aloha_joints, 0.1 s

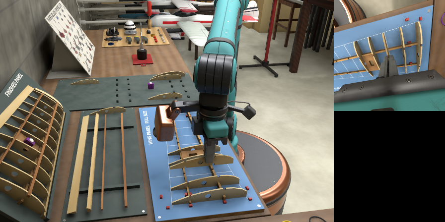R joints -66 3 101 0 76 68, 314 564 56, 0 0 -100, 4 100 0, 2. Camera 536 1162 538, -16 -86 -49, -98 19 0
[-1.148, 0.045, 1.768, -0.001, 1.327, 1.190, 0.02]

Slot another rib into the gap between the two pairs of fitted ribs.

[-1.148, 0.047, 1.784, 0.000, 1.306, 1.191, 0.00]
